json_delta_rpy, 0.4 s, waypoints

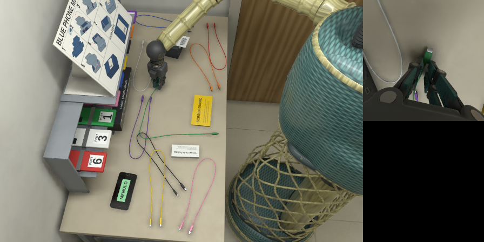R 754 91 29, 1 0 -100, -99 -11 -1, 15. Base. Camera 56 899 1396, 30 -43 -85, -82 -57 0

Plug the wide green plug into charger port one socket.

{"arm": {"position": {"x": -0.5, "y": 0.1, "z": 16.8}, "rotation": {"roll": -0.1, "pitch": 0.1, "yaw": 0.0}, "grip": 0.07}, "base": {"forward": -0.1, "left": 0.0, "turn_left": 0.0}}
